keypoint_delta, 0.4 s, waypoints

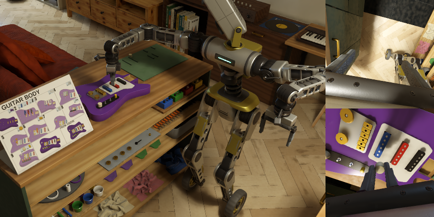R -227 1078 1715, 1 100 0, 4 0 100, 21. L 499 953 1143, 0 100 0, -76 0 65, 110. Base. Camera 1189, 3 59 81, 100 -4 0

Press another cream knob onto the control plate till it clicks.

R476516411501499521496500479 L500500500 B500500500
